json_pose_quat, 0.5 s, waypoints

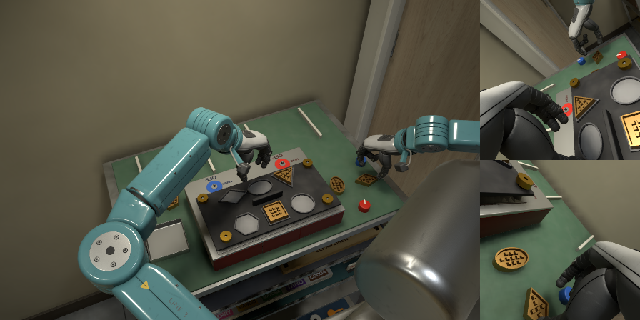R 536 -257 891, 0 0 -100, 97 26 0, 30, tips 16 16 124, 15 77 125, 6 43 74. L 566 79 1008, 1 0 -100, -45 89 0, 46, tips 15 -16 125, 24 -77 126, 6 -77 126. Base. Camera 14 309 1683, 64 -23 -73, -37 -93 -3
{"right": {"position": [0.536, -0.257, 0.891], "rotation": [0.001, 0.609, 0.793, -0.001], "gripper": 0.030, "thumb": [0.016, 0.016, 0.124], "index": [0.015, 0.077, 0.125], "middle": [0.006, 0.043, 0.074]}, "left": {"position": [0.566, 0.079, 1.008], "rotation": [0.003, -0.229, 0.973, -0.001], "gripper": 0.046, "thumb": [0.015, -0.016, 0.125], "index": [0.024, -0.077, 0.126], "middle": [0.006, -0.077, 0.126]}, "base": [0.000, 0.000, 0.000]}

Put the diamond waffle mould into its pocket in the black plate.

{"right": {"position": [0.539, -0.258, 0.875], "rotation": [-0.001, 0.620, 0.784, -0.001], "gripper": 0.034, "thumb": [0.015, 0.013, 0.124], "index": [0.015, 0.080, 0.125]}, "left": {"position": [0.551, 0.201, 1.043], "rotation": [0.000, -0.174, 0.985, 0.001], "index": [0.024, -0.078, 0.126]}}
